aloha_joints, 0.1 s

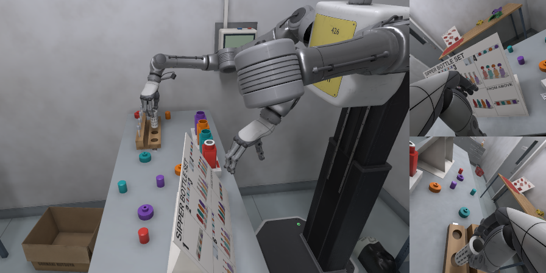R joints 39 44 -21 66 81 -73 -55, 714 -398 138, 0 0 -100, 50 87 0, 25, tips 15 28 134, 26 70 136, 7 69 135, -11 44 63. L joints 83 42 -100 138 -137 98 -42, 403 139 207, 0 0 -100, -94 -34 0, 104, tips 9 10 133, 25 -112 135, 6 -113 135, -11 -113 131. Torso joints 861. Base. Camera 623 790 696, -12 -85 -51, -99 14 1
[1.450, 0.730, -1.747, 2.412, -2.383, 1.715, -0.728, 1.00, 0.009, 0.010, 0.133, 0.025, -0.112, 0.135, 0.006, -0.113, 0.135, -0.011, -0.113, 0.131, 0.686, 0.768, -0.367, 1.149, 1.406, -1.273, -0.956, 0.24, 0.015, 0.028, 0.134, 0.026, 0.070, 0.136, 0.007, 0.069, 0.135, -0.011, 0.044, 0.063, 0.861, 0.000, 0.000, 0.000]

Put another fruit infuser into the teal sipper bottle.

[1.449, 0.729, -1.747, 2.414, -2.383, 1.716, -0.726, 1.00, 0.009, 0.010, 0.133, 0.025, -0.112, 0.135, 0.006, -0.113, 0.135, -0.011, -0.113, 0.131, 0.671, 0.782, -0.362, 1.207, 1.403, -1.281, -0.915, 0.10, 0.015, 0.041, 0.130, 0.025, 0.062, 0.134, 0.007, 0.061, 0.132, -0.011, 0.045, 0.061, 0.861, 0.000, 0.000, 0.000]
